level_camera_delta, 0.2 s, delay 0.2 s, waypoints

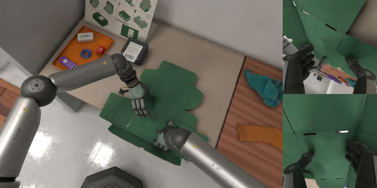R 130 914 146, -3 97 24, -42 21 -88, 85, tips 0 -52 145, 23 51 145, 0 50 147, -23 51 147. L 48 872 274, 45 76 -47, 32 35 88, 84, tips 0 52 145, 23 -51 147, 0 -50 147, -23 -50 147. Base. Camera 942, 2 93 36, 100 -2 0

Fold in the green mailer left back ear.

R502511501497501503501t500500500i500500503m500500500r500500500 L464453499504508495501t500500500i500500500m500500500r500500500 B500500500
